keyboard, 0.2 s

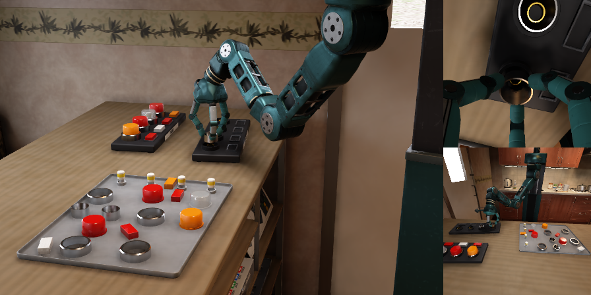R -33 492 1632, 0 100 1, 93 0 -37, 34, tips 0 -25 152, 20 12 153, -23 13 152. Base. Camera 1405, 0 31 95, 100 1 0

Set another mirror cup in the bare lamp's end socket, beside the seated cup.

> a1 f1 i2 j2 x15
